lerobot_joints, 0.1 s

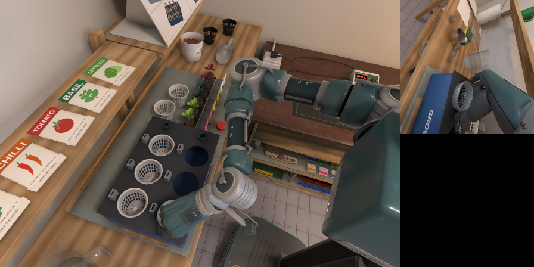R joints 78 6 -98 118 29 -76 31, 402 193 118, 53 -15 -84, 23 97 -3, 51, tips 15 0 125, 15 89 125, 6 44 68, -10 41 61, -22 40 55. Torso joints 686. Base. Camera 277 320 731, 26 -53 -81, -87 -50 5
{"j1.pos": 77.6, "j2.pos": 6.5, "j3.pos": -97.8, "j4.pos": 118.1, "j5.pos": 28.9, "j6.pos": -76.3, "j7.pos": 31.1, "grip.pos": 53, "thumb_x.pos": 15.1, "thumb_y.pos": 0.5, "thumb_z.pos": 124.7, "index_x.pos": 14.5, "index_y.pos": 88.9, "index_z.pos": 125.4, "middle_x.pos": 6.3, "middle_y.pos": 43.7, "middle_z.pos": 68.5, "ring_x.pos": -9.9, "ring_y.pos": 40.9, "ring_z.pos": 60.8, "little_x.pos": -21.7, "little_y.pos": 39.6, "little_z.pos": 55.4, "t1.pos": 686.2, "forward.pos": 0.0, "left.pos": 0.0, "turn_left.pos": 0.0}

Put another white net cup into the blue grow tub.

{"j1.pos": 77.6, "j2.pos": 6.4, "j3.pos": -97.8, "j4.pos": 118.1, "j5.pos": 28.9, "j6.pos": -76.3, "j7.pos": 31.0, "grip.pos": 53, "thumb_x.pos": 15.1, "thumb_y.pos": 0.4, "thumb_z.pos": 124.7, "index_x.pos": 14.5, "index_y.pos": 89.9, "index_z.pos": 125.4, "middle_x.pos": 6.3, "middle_y.pos": 43.7, "middle_z.pos": 68.6, "ring_x.pos": -9.9, "ring_y.pos": 41.0, "ring_z.pos": 60.9, "little_x.pos": -21.3, "little_y.pos": 39.5, "little_z.pos": 56.2, "t1.pos": 686.2, "forward.pos": -0.2, "left.pos": 0.1, "turn_left.pos": 0.0}
